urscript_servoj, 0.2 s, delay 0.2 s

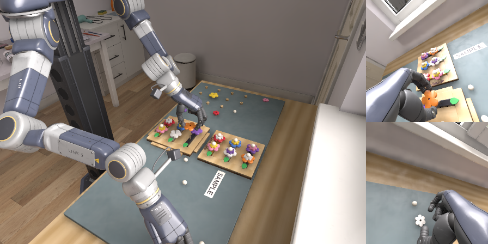R joints 53 55 -75 63 37 -50 41, 635 -372 45, 9 15 -98, 90 -43 1, 19, tips 17 23 106, 17 71 107, 7 43 74, -10 41 66, -22 39 59. L joints -8 37 -49 88 -8 -101 69, 487 -26 102, 1 0 -100, -95 -30 -1, 34, tips 15 -21 124, 24 -69 125, 6 -72 125, -10 -42 58, -21 -41 52. Torso joints 569. Base. Camera 798 -617 614, -40 69 -60, 88 48 -3
servoj([0.9313, 0.9627, -1.3057, 1.1054, 0.6481, -0.8709, 0.7160]) # right
rq_move(205) # right
set_thumb([0.017, 0.023, 0.106]) # right
set_index([0.017, 0.071, 0.107]) # right
set_middle([0.007, 0.043, 0.074]) # right
set_ring([-0.010, 0.041, 0.066]) # right
set_little([-0.022, 0.039, 0.059]) # right
servoj([-0.1395, 0.6520, -0.8539, 1.5348, -0.1391, -1.7615, 1.2013]) # left
rq_move(163) # left
set_thumb([0.015, -0.021, 0.124]) # left
set_index([0.024, -0.069, 0.125]) # left
set_middle([0.006, -0.072, 0.125]) # left
set_ring([-0.010, -0.042, 0.058]) # left
set_little([-0.021, -0.041, 0.052]) # left
set_torso([0.569])
set_base([0.000, 0.000, 0.0000])

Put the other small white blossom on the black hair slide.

servoj([0.9241, 0.9604, -1.3043, 1.0968, 0.6450, -0.8657, 0.7172]) # right
set_middle([0.007, 0.043, 0.073]) # right
set_little([-0.021, 0.039, 0.059]) # right
servoj([-0.1348, 0.6435, -0.8584, 1.5262, -0.1399, -1.7432, 1.1914]) # left
rq_move(204) # left
set_thumb([0.016, -0.028, 0.123]) # left
set_index([0.024, -0.067, 0.124]) # left
set_middle([0.006, -0.068, 0.124]) # left
set_ring([-0.010, -0.042, 0.059]) # left
set_little([-0.022, -0.042, 0.051]) # left
set_base([0.000, 0.000, 0.0001])
